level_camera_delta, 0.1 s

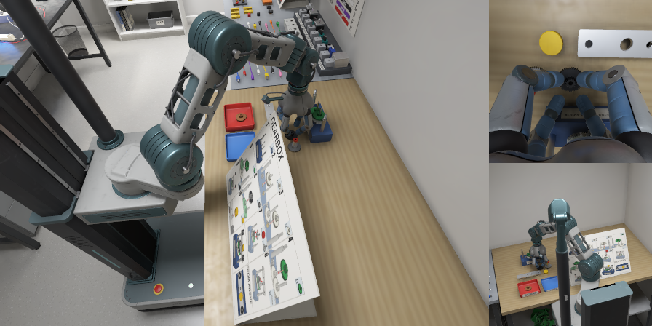R 135 660 651, 0 100 0, 64 0 77, 32, tips 0 -26 157, 25 0 157, 0 25 157, -25 0 157. Base. Camera 1553, -4 80 60, 100 5 0

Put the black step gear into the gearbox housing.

R499511500500500500501t500500500i501500500m500501500r500500500 B500500500
